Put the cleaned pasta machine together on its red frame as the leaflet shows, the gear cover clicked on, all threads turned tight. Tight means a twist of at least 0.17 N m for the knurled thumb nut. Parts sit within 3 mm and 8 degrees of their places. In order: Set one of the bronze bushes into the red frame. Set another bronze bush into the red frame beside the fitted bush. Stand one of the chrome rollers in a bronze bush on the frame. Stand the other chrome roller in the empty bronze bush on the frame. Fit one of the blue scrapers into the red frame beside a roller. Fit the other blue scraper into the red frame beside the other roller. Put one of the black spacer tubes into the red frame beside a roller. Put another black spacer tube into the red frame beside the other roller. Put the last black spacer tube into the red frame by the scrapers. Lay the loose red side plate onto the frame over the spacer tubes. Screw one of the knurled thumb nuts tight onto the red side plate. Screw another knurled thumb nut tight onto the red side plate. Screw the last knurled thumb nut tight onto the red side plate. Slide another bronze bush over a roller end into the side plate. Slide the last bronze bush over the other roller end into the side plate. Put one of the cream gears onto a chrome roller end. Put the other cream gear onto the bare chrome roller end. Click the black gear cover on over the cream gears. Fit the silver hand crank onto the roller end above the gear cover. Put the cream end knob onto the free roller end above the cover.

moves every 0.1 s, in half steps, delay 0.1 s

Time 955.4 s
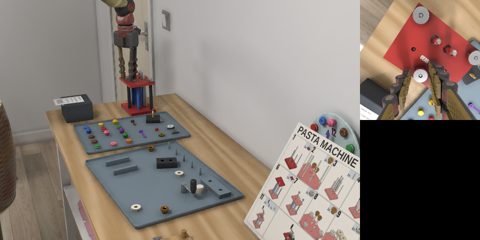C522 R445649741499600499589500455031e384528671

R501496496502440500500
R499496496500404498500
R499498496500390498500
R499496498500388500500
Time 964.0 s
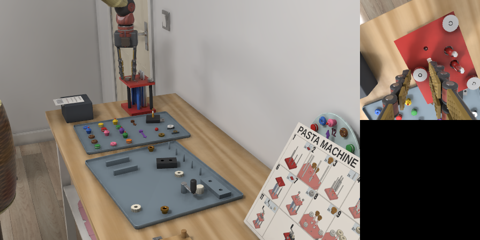C522 R445649740499600500597501523031e384527671

R499496498500388500500
R499496496500388500500
R499496496502388500500
R499496496502388500500
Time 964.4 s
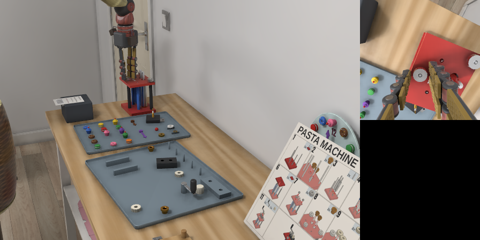C522 R445649741499600500548501588031e384527671

R499496496500390500500
R499496498500390500500
R499498498500388500500
R500498498500388498500
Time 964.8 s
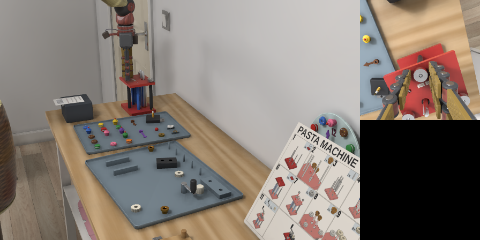C522 R445649741499600500469500595031e384528671

R501496496502388499500
R499494496502388500500
R499496496500388500500
R499496498500388498500
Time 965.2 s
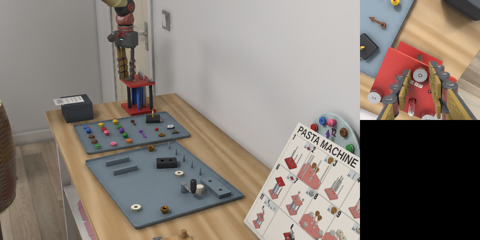C522 R445649740499600500409499541031e384527671

R499496498500388498500
R499496498500388500500
R499496498500388500500
R499496496500390500500
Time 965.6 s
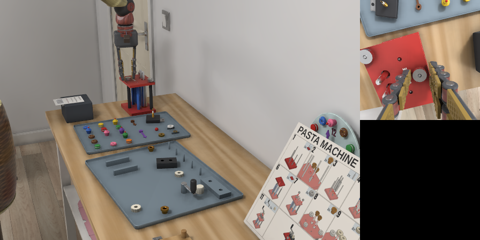C522 R445649741499600500405499470031e384527671

R499496496502390500500
R499496498502388500500
R499496498500388498500
R499496498500388498500
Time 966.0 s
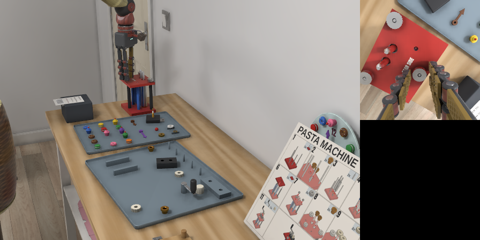C522 R445649741499600500467499406031e384528671

R499496496500406500500
R501496496502448500500
hold
R499496496500498500500
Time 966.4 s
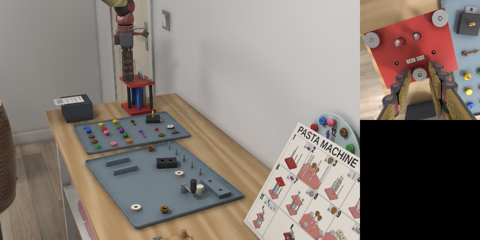C522 R445649741499600500521500402031e384527671

hold
hold
hold
hold
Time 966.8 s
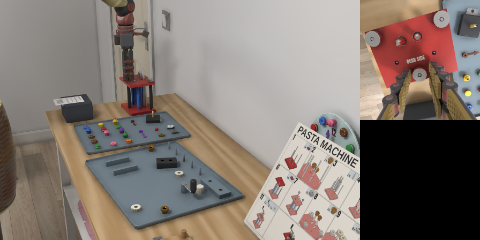C522 R445649741499600499521500402031e384528671

R499498498
hold
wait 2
R500496498500500500487
hold
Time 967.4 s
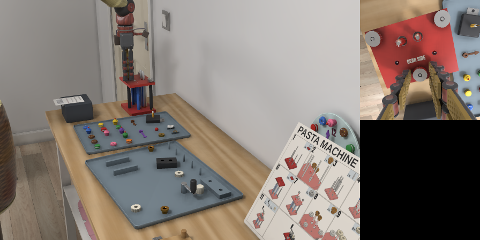C522 R445649741499600499521500402031e384528671

hold
R499496496
hold
hold
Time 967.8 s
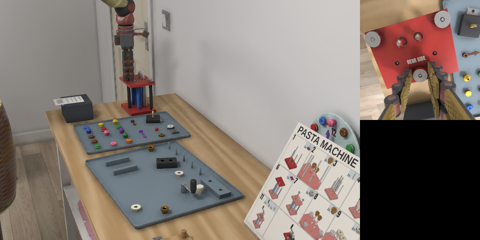C522 R445649741499600499521500402023e384528671

hold
hold
R499496496500518500495
R499496498500560500500
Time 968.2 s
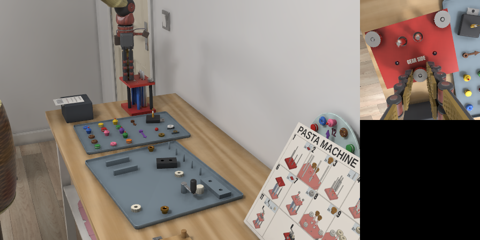C522 R445649741499600499516500401022e384528671

R499496498500596500500
R499496498500610500500
R499496498500612500500
R499496498500612500500
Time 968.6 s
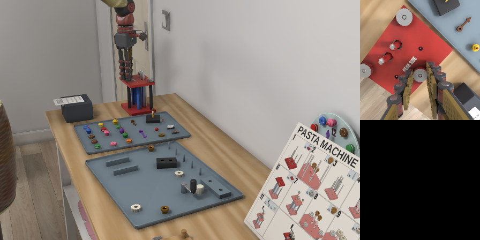C522 R445649741499600500444499417022e384528671

R499496498500610500500
R499496498500610502500
R499496498500612502500
R499496498500612500500
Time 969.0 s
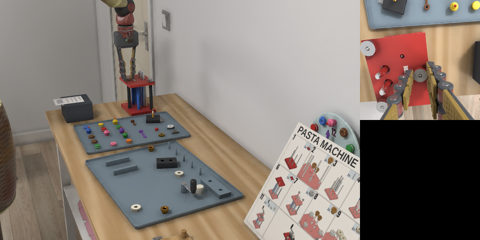C522 R445649741499600499401499485022e384528671

R499496498500612500500
R499496498502612500500
R499496498502612500500
R499496498500612500500
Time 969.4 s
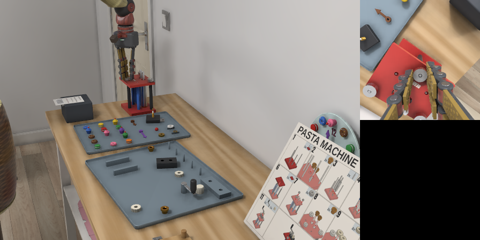C522 R445649741500600500422500563022e384528671

R499496498500612502500
R499496498500612500500
R499496498500612500500
R499496498502612500500
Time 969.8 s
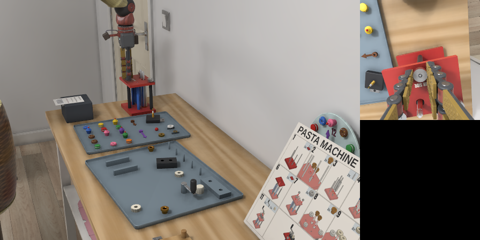C522 R445650741499600499494501600022e384528671

R499496498502612500500
R499496498500612500500
R499496498500612500500
R500496498500612500500
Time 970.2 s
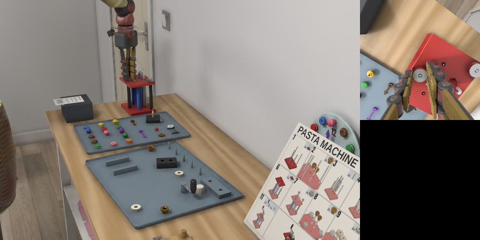C522 R445650741499600499569501572022e384528671

R500496498500612500500
R500496498500612500500
R500496498500612500500
R500496498500612500500
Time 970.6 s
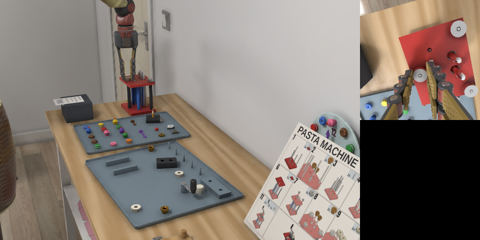C522 R445650741499600499600501508022e384528671

R500496498500594500500
R500496498502552500500
hold
R500496498500502500500
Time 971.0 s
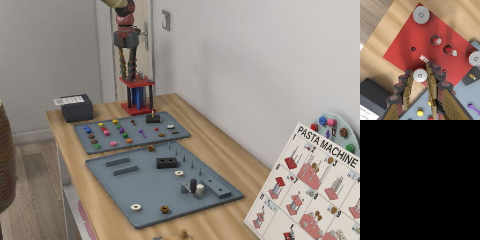C522 R445650741499600500589501455022e385528671

hold
hold
R500496498502500499510
R500496498502500499509
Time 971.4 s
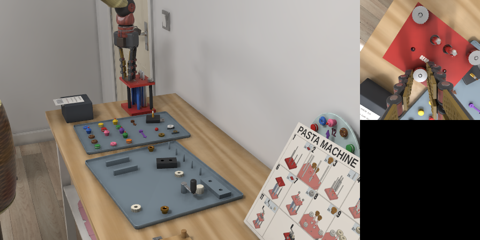C522 R445650741499600499589501455022e385528671

hold
hold
hold
hold
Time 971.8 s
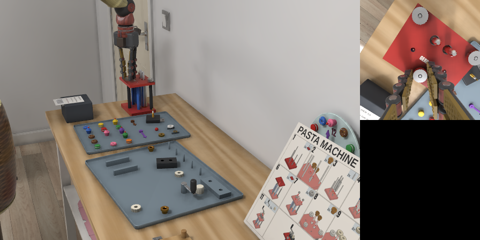C522 R446650741499600500589501455030e385528671

hold
hold
R499496496500482500500
R499496496500440500500
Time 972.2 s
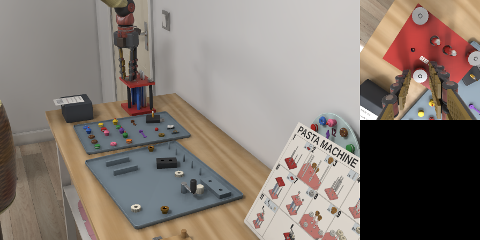C522 R445650741499600500591501459031e384528671

R499496496500404500500
R499496498500390500500
R499496498500388500500
R499496498502388500500
